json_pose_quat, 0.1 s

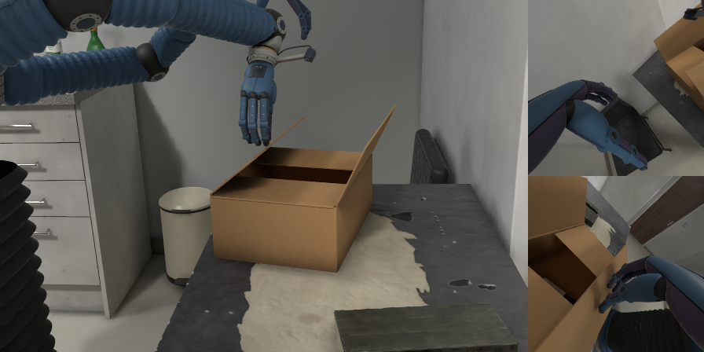R 771 96 201, -1 0 -100, -14 -99 0, 30, tips 15 19 145, 23 64 142, 6 64 142, -11 65 138. L 768 438 372, 0 0 -100, -100 0 0, 116, tips 15 27 139, 23 -111 142, 6 -111 142, -10 -112 137. Camera 938 -1193 556, -13 94 -32, 99 12 -4
{"right": {"position": [0.771, 0.096, 0.201], "rotation": [0.002, 0.997, -0.071, -0.005], "gripper": 0.030, "thumb": [0.015, 0.019, 0.145], "index": [0.023, 0.064, 0.142], "middle": [0.006, 0.064, 0.142], "ring": [-0.011, 0.065, 0.138]}, "left": {"position": [0.768, 0.438, 0.372], "rotation": [0.001, 0.707, -0.707, 0.000], "gripper": 0.116, "thumb": [0.015, 0.027, 0.139], "index": [0.023, -0.111, 0.142], "middle": [0.006, -0.111, 0.142], "ring": [-0.010, -0.112, 0.137]}}

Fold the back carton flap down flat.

{"right": {"position": [0.796, 0.089, 0.174], "rotation": [0.002, 0.998, -0.070, 0.000], "thumb": [0.015, 0.018, 0.145], "ring": [-0.011, 0.064, 0.138]}}
